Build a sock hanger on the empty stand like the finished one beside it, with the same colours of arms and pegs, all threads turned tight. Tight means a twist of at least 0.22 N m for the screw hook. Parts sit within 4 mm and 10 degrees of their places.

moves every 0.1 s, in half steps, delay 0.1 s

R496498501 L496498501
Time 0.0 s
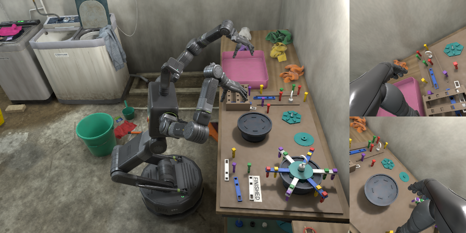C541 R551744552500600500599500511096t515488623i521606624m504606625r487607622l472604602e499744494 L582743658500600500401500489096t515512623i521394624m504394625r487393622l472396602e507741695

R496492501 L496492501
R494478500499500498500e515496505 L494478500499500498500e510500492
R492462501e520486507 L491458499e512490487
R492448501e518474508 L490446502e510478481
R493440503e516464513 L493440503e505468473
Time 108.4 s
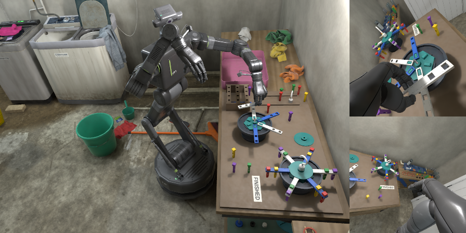C541 R503686530500600500575500434096t515488623i521606624m504606625r487607622l472604602e433695531 L591791591500600500484500599016t515469625i523437625m507439625r490457556l478458551e582752693

L436488402498474501500
L438494404500474500500e487504396
L438498402499474498500
L449514421499480498500
L465542451500488500500t500478493i499509497m499513494
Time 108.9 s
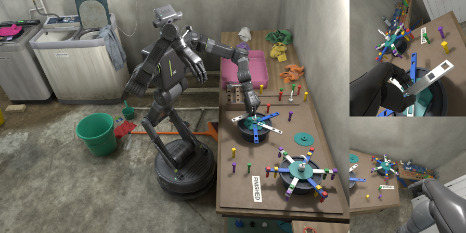C541 R503686530500600500575500434096t515488623i521606624m504606625r487607622l472604602e433695531 L577790569500600500465500594016t515469625i523437625m507439625r490457556l478458551e579753672

L485558482500494500500
L497550497
L501530502
L499514503
L499506503
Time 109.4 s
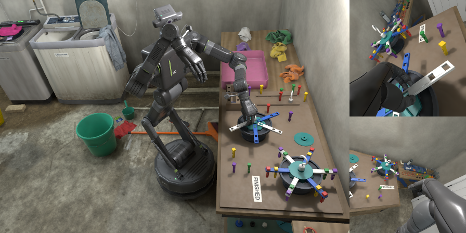C541 R503686530500600500575500434096t515488623i521606624m504606625r487607622l472604602e433695531 L574801564500600500461500592016t514469625i523438625m506439625r490457556l478458551e575759665

hold
hold
hold
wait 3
L500498504
hold
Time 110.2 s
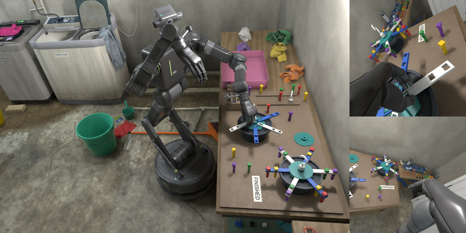C541 R503686530500600500575500434096t515488623i521606624m504606625r487607622l472604602e433695531 L574802564500600500461500592016t514469625i523438625m506439625r490457556l478458551e575759665

hold
hold
L501498502501502502500
L503502501499504503500
L502504499
L501510502500502500500
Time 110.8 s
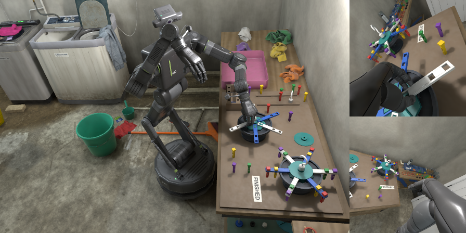C541 R503686530500600500575500434096t515488623i521606624m504606625r487607622l472604602e433695531 L574803564499600500463500593016t514469625i523438625m506439625r490457556l478458551e575759666

L499510503
L499510503
L499510503
L501510504
L501506504
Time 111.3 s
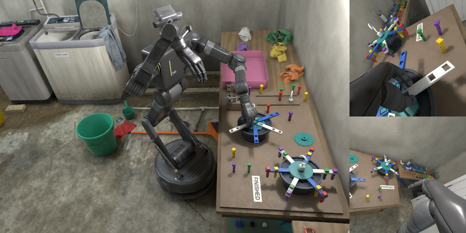C541 R503686530500600500575500434096t515488623i521606624m504606625r487607622l472604602e433695531 L574805564499600500463499593016t514469625i524438625m506439625r490457556l478458551e574760666

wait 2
Lt501483495i499506498m499510495
Lt500494499i500502500m500504499
Lt500501500i500499500m500499500
Lt500501500i500499500m500499500
Lt500502500i500498500m500498500
L499498503t500502500i500498500m500498500
Lt500506500i500494500m500494500r500501501l500501501
Lt500508499i500493500m500491499r500501502
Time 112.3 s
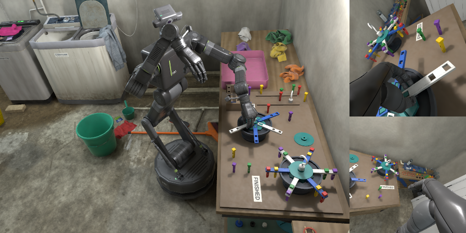C541 R503686530500600500575500434096t515488623i521606624m504606625r487607622l472604602e433695531 L574806564499600500463499593022t514472625i524435625m506436626r490457556l478458551e574761666

Lt501507499i500496500m500493500r500502506l501502505
Lt501502499m500497500r500501504l501501503
Lr500501507l501501506
L499496503t500498500m500501500r500501505
L501492502l500501504
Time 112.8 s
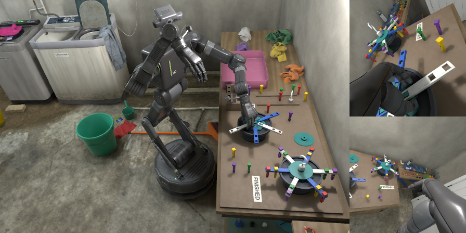C541 R503686530500600500575500434096t515488623i521606624m504606625r487607622l472604602e433695531 L574806564499600500463499593035t515479624i524430625m506428625r490459561l479460555e574761666

L501478502l500500502
L501464502r500500501
L499464503
L500472504i500499500
hold
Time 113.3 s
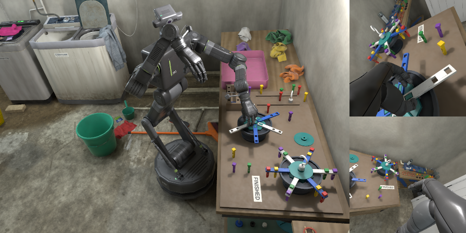C541 R503686530500600500575500434096t515488623i521606624m504606625r487607622l472604602e433695531 L574800564499600500463499593033t515477624i524430625m506429625r490460566l478461560e575758665

L501492502
hold
hold
hold
Lt500501501i500499501m500501500
Lt500508502i499490502m499508496
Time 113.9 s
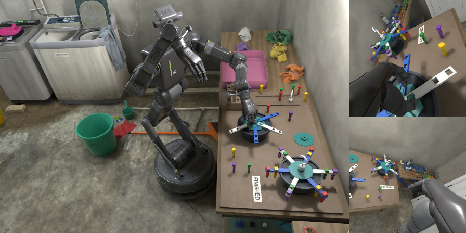C541 R503686530500600500575500434096t515488623i521606624m504606625r487607622l472604602e433695531 L574799564499600500463499593034t515478624i524429625m506429625r490460566l478461560e575758665

Lt500520502i496478502m499524477
Lt500529499i494472499m500524462
Lt500526497i493476496m502516461
Li495487496m501505475
Lt500507498m500502489
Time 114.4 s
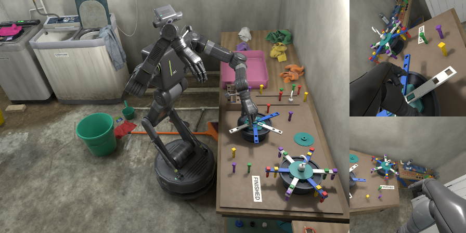C541 R503686530500600500575500434096t515488623i521606624m504606625r487607622l472604602e433695531 L574799564499600500463499593066t515508624i517397625m506456584r490460566l478461560e575758665

Lm500501494
Lm500500496
hold
hold
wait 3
L504470522501504502500t500495501i499504501e515478516
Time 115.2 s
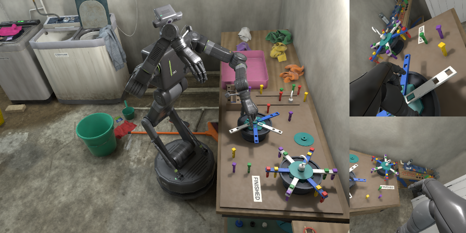C541 R503686530500600500575500434096t515488623i521606624m504606625r487607622l472604602e433695531 L574799564499600500463499593072t515512623i515394624m506456575r490460566l478461560e575758665

L512446544501506504500t500489502i499513502
L522442575500510506500t500485501i500517502
L526464597501514508500t500487500i500514500
L531482612504516509500t500490500i500511500
L533492616504518509500t500490500i500511500
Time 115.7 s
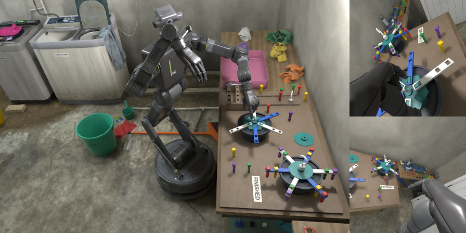C541 R503686530500600500575500434096t515488623i521606624m504606625r487607622l472604602e433695531 L578790577496600501470498595048t515497625i515411626m506457575r490460566l478461560e580753678

L533502616506518511500t500487500i500512500
L532508614506518511500t500489500i500512500
L533510616506518511500t500490500i500512500
L532512614505516509500t500491500i500512500
L532514614505516509500t500491500i500511500
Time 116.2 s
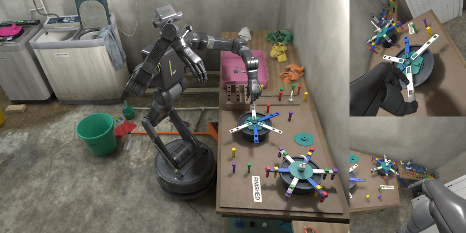C541 R503686530500600500575500434096t515488623i521606624m504606625r487607622l472604602e433695531 L587791608488599507486492599022t515480625i515430626m506457575r490460566l478461560e581750709

L530514615505516509500t500489500i500506500
L532514614505516509500t500497499i500504499m500500499
L531518612505516509500t501491498i502511497m500500498r500500498l500500499e480470567
L526538599507516506500t500497500i500501500m500500499r500500501l501500500e481480552
L520562582506514504500t501494499i501504499r500500499
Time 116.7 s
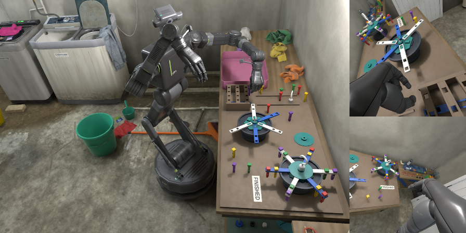C541 R503686531500600500575500434096t515488623i521606624m504606625r487607622l472604602e433695531 L594795634483598512499488599007t515470624i516441625m506457574r490460566l478461559e576745724

L511582553504508505500t499502501i499495502m500500501r500500501
L506588528t499500501i499497501
L502588510t499501501
L499580503
L497562499
